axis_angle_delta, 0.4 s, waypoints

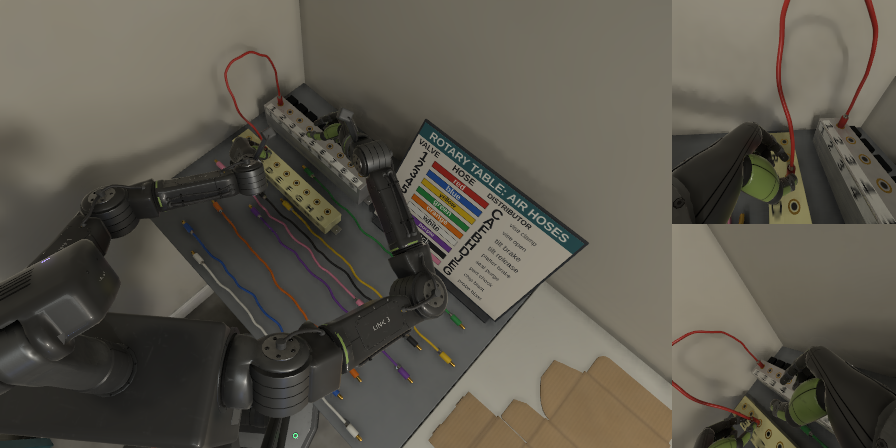R 621 -211 196, 21 83 -52, 94 -32 -14, 13, tips 15 27 125, 15 67 126, 7 43 74, -10 40 66, -21 39 59. L 624 -65 83, 55 -32 -77, -51 -86 0, 10, tips 16 -29 124, 15 -65 126, 7 -44 70, -10 -41 62, -22 -40 56. Base. Camera -13 -301 1034, 42 2 -91, 8 -100 1

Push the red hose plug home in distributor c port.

right position: 0.0 0.0 0.0; gripper: 1.3; thumb: 0.0 0.0 0.0; index: 0.0 0.0 0.0; middle: 0.0 0.0 0.0; ring: 0.0 0.0 0.0; little: 0.1 0.0 -0.1
left position: 0.4 0.0 0.0; rotation: -0.99 0.11 -0.12 0.2; gripper: 0.3; thumb: -0.1 -0.4 0.1; index: 0.1 0.8 0.0; middle: -0.1 0.0 0.5; ring: 0.0 0.0 0.4; little: 0.1 0.1 0.4
base: 0.0 0.0 0.0
